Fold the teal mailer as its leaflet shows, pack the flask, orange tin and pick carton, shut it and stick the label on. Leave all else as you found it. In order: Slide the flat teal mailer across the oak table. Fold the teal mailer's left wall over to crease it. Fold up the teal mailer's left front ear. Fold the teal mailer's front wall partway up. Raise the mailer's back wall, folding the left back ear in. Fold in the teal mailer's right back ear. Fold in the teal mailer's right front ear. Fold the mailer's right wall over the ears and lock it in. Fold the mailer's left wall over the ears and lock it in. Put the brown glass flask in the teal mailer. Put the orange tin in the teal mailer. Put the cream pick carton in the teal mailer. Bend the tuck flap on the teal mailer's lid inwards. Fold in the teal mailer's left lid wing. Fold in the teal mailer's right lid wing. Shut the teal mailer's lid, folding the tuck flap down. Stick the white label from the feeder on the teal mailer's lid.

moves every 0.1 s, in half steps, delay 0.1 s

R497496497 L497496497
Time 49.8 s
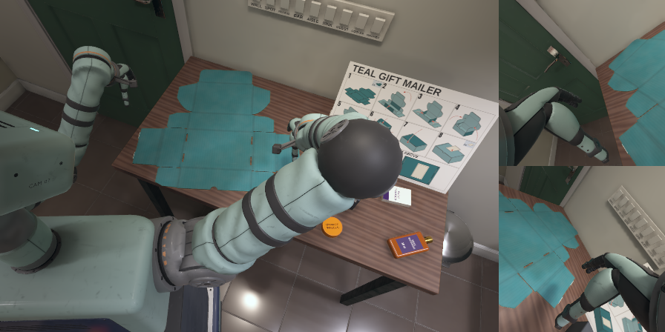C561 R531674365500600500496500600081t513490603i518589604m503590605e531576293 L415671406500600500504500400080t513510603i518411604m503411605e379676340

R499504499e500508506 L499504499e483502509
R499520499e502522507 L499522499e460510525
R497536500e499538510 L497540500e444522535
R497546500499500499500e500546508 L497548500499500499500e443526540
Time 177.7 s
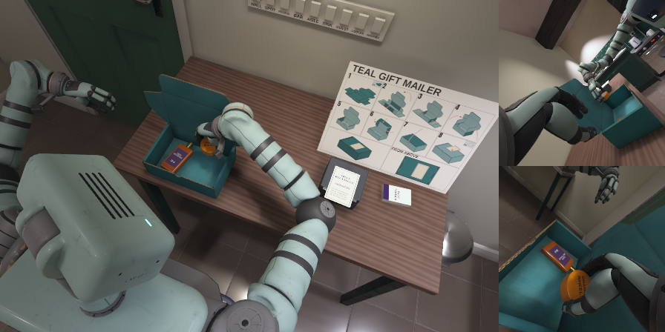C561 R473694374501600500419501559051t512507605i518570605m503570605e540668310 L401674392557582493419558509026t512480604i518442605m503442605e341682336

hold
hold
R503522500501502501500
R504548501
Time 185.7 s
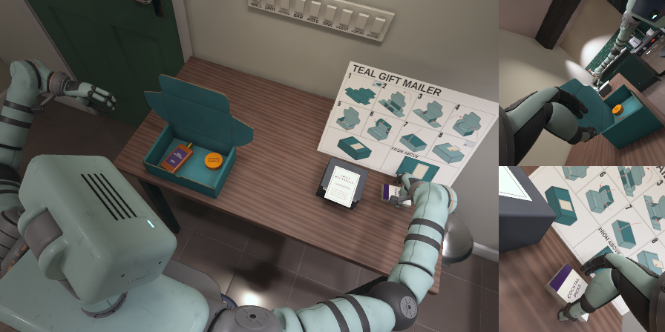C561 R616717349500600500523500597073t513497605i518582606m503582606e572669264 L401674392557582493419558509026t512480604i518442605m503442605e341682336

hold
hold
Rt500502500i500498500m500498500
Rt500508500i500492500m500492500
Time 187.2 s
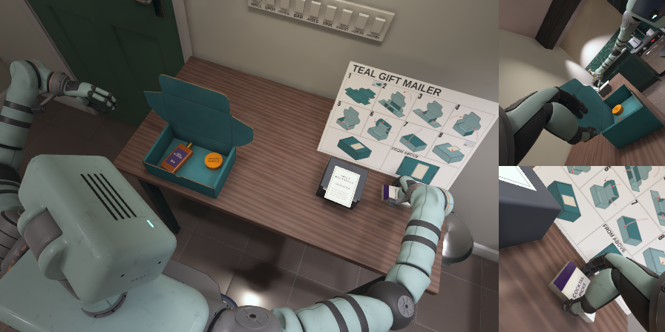C561 R616718348500600500523500597051t513508605i518571606m503572605e572669264 L401674392557582493419558509026t512480604i518442605m503442605e341682336

R500452497 L514476508480480500500
R498432496 L517472508477474501500
R497422497 L517472508476472499500
R486424498 L519472509474474498500
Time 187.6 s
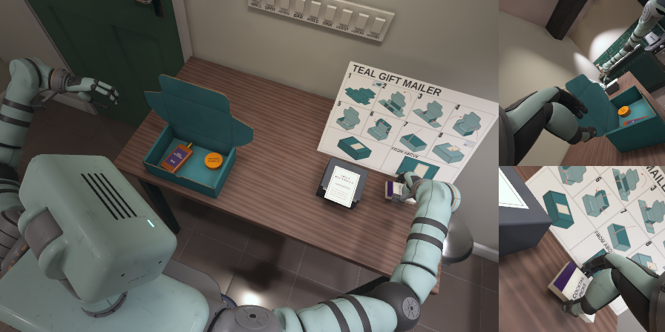C561 R616710348500600500524500597051t512507604i518570605m503571605e574665263 L404670393558581491419557492026t512480604i518442605m503442605e340681336

R472432498 L519472509474474498500
R449448498500502500500 L519470509476472499500
R428464495 L519472509476472499500
R409480494 L519472509476472499500
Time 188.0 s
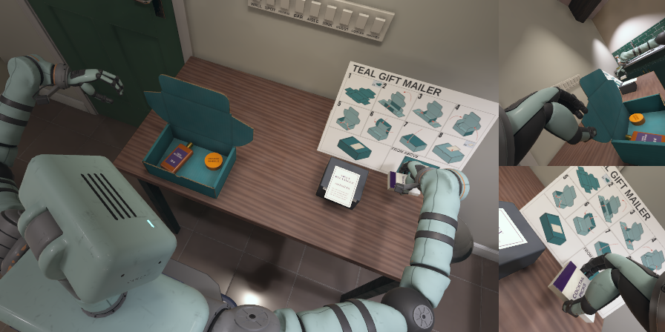C561 R608695349501600500524499597051t512507604i518570605m503571605e576658256 L409664396561578487424553461026t512480604i518442605m503442605e338676336

R399490495499502501500 L517472508476472499500
R395492494t501508500i499496500m500498500 L517472508474472498500
R394492495501502501500 L519472509474472498500
R394492495501502501500 L519472509475472501500
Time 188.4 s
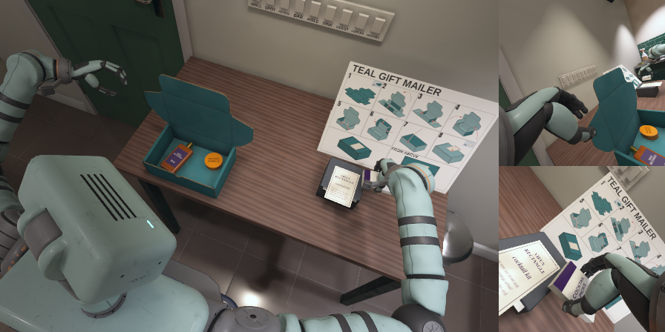C561 R589693348501600500525500597051t512507604i518570605m503571605e577655252 L413659398564575485434544440026t512480604i518442605m503442605e335671336

R395492494 L519472509475472501500
R395492494500502503500 L519472509476472499500
R394494495 L520470508477474498500
R394492495499502501500 L527470506479478499500
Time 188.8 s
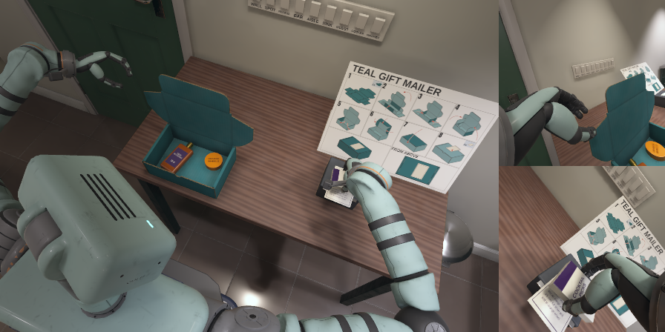C561 R566692347501600501527499596051t513507604i517571605m503571605e577654252 L418653401567573485449530420026t512480604i518442605m503442605e333660338

R394490495 L537470505482480499500
R397492495 L554468504487484499500
R397492495501502501500 L564468500493490499500
R397492495 L544478498
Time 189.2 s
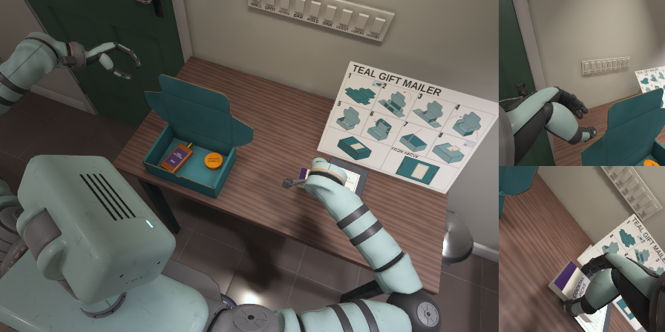C561 R540690346501600500529499596051t513507604i517571605m503571605e575656264 L428646403570570485462518409026t512480604i518442605m503442605e338649344

R397490495499502501500 L516490498
R395490497499502501500
R394492501500502500500
R397496507500502500500 L497496497500500500500
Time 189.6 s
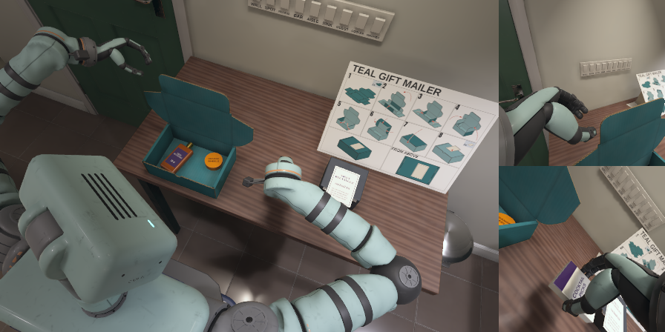C561 R517689346501600500530499595051t513507604i517571605m503571605e569656282 L432645403570570485463518409026t512480604i518442605m503442605e340649345

R400498515500504503500 L500496497
R401502522500504503500
R402504528
R402504531500502500500e418502577
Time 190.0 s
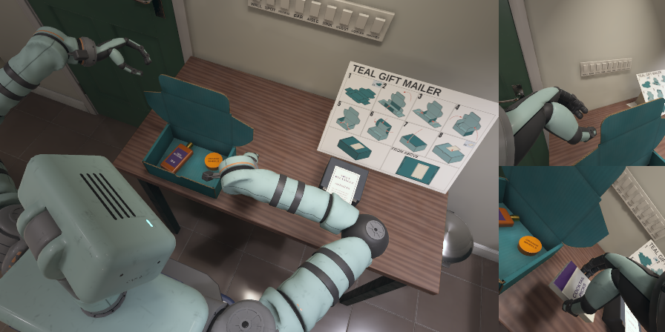C561 R498690350501600500533500594051t513507604i517571605m503571605e558654297 L432645403570570485463517409026t512480604i518442605m503442605e340649345

R403506529500504500500e414502570
R403506529501504501500e412500560
R405504531501504501500e409502552
R403502532e406504543
